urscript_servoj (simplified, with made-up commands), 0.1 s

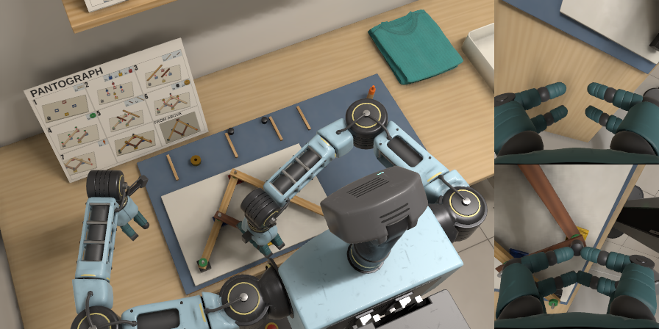R joints 87 -7 -100 102 -95 81 90, 264 121 889, -1 0 -100, -94 -34 0, 7, tips 19 -11 109, 19 12 109, -19 5 107, -19 -6 107. L joints 91 85 -91 109 -90 90 -132, 415 413 958, 0 0 -100, -91 -41 -1, 24, tips 19 20 109, 19 -20 109, -19 -20 109, -19 20 109. Torso joints 690. Base. Camera -139 309 2242, 41 -16 -90, -39 -92 -1
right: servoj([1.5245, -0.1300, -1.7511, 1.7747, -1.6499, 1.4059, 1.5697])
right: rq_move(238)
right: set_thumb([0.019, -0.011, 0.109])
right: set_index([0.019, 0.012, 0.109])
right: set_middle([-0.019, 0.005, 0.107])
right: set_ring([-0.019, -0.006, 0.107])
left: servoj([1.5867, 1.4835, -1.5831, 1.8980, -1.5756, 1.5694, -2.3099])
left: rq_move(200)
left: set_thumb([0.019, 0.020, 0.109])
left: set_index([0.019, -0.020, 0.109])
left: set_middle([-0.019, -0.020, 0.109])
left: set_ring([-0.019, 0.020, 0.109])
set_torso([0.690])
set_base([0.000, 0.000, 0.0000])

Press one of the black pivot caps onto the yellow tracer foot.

right: servoj([1.5132, -0.1320, -1.7672, 1.7684, -1.6631, 1.3934, 1.5687])
right: rq_move(255)
right: set_thumb([0.019, -0.005, 0.105])
right: set_index([0.019, 0.003, 0.103])
right: set_middle([-0.019, 0.001, 0.103])
right: set_ring([-0.019, -0.001, 0.103])
left: servoj([1.5866, 1.4827, -1.5832, 1.8972, -1.5756, 1.5694, -2.3099])
left: rq_move(199)
left: set_ring([-0.019, 0.019, 0.108])
set_base([0.000, 0.000, 0.0001])
